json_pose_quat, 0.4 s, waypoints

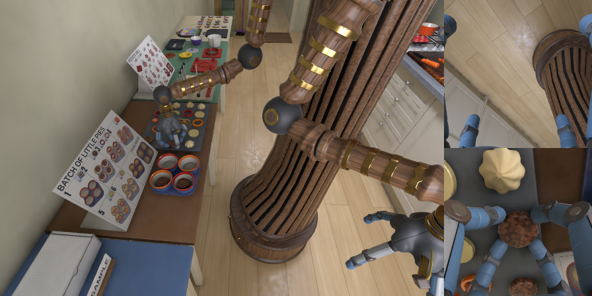R 544 -247 32, 0 0 -100, 99 17 0, 54, tips 0 -37 179, 37 0 179, 1 37 179, -36 0 179. L 110 589 223, 0 0 -100, 97 -25 0, 195, tips 0 110 179, 110 0 179, 0 -110 179, -110 0 179. Base. Camera 580 623 841, -23 -66 -72, -94 34 -1
{"right": {"position": [0.544, -0.247, 0.032], "rotation": [0.000, 0.645, 0.764, 0.000], "gripper": 0.054, "thumb": [0.000, -0.037, 0.179], "index": [0.037, 0.000, 0.179], "middle": [0.001, 0.037, 0.179], "ring": [-0.036, 0.000, 0.179]}, "left": {"position": [0.110, 0.589, 0.223], "rotation": [0.001, 0.791, 0.612, 0.001], "gripper": 0.195, "thumb": [0.000, 0.110, 0.179], "index": [0.110, 0.000, 0.179], "middle": [0.000, -0.110, 0.179], "ring": [-0.110, 0.000, 0.179]}, "base": [0.000, 0.000, 0.000]}

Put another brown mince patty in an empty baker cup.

{"right": {"position": [0.544, -0.248, 0.044], "gripper": 0.037, "thumb": [0.000, -0.030, 0.176], "index": [0.027, 0.000, 0.176], "middle": [0.000, 0.029, 0.176], "ring": [-0.028, 0.000, 0.176]}, "left": {"rotation": [0.000, 0.791, 0.612, 0.001]}}
